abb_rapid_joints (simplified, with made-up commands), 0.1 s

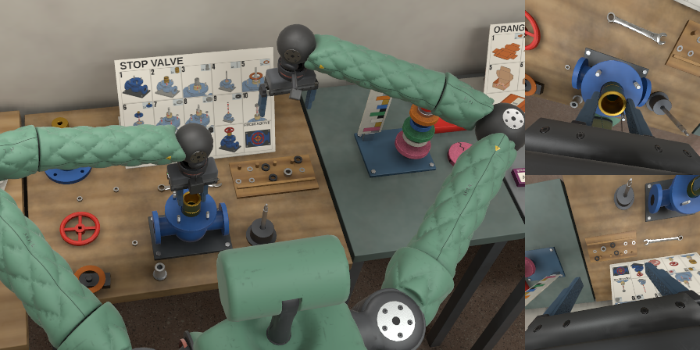R joints 108 53 -92 111 -75 98 -120, 702 -243 1072, 0 0 -100, 0 100 0, 110. L joints 111 33 -106 125 -78 76 -92, 579 21 939, 0 0 -100, 0 -100 0, 45. Torso joints 550. Base. Camera -459 309 2437, 56 -25 -79, -29 -95 10
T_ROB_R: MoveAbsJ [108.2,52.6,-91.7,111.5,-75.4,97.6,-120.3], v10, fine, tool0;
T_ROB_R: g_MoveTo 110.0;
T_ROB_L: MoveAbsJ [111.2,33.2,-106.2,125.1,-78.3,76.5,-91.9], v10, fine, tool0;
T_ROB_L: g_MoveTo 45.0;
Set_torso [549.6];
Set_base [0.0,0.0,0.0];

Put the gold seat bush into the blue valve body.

T_ROB_L: MoveAbsJ [110.9,33.2,-106.3,125.1,-78.8,76.3,-91.7], v30, fine, tool0;
T_ROB_L: g_MoveTo 35.0;
Set_base [0.1,0.0,0.0];
